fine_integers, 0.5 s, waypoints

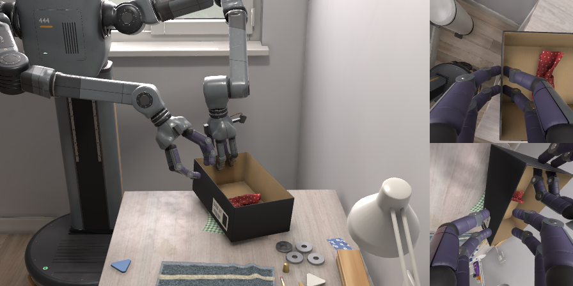R 529 486 907, 17 60 -78, -59 70 41, 44, tips 22 -32 176, 22 31 176, -22 31 176, -22 -31 176. L 388 559 849, -6 9 -99, 92 39 -2, 0, tips 22 9 176, 22 -8 176, -22 -8 175, -22 8 175. Camera 1992 522 1687, -90 0 -43, 1 100 -1
52947,48630,90698,-7660,25552,7855,4367,2211,-3178,17555,2211,3109,17577,-2211,3109,17577,-2211,-3111,17576,38838,55860,84882,-16832,-25310,-652,0,2209,855,17560,2211,-761,17621,-2211,-802,17499,-2211,840,17527

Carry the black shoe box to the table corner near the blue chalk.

52914,48605,90725,-7645,25522,7867,4443,2211,-3173,17558,2211,3086,17520,-2211,3086,17521,-2211,-3086,17519,39134,54045,84956,-16598,-25482,-520,0,2209,-719,16791,2211,1724,16357,-2211,1264,16462,-2211,-1220,16409
